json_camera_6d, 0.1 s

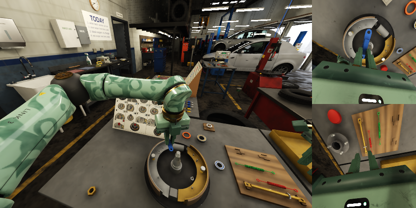R 474 194 321, 1 86 50, 26 -49 83, 24. L 53 144 407, -1 86 51, 98 -9 17, 11. Base. Head 14 31. Camera 1395, 0 -86 -51
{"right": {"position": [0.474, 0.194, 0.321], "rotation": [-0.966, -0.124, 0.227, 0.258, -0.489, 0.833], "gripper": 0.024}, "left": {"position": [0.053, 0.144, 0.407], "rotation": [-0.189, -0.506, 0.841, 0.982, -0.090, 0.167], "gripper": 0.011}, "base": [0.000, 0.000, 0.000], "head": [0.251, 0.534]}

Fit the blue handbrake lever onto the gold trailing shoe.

{"right": {"position": [0.474, 0.194, 0.321], "rotation": [-0.966, -0.126, 0.226, 0.259, -0.490, 0.832], "gripper": 0.024}, "left": {"position": [0.099, 0.155, 0.387], "rotation": [0.132, -0.511, 0.850, 0.991, 0.066, -0.114], "gripper": 0.000}, "base": [0.000, 0.000, 0.000], "head": [0.251, 0.534]}
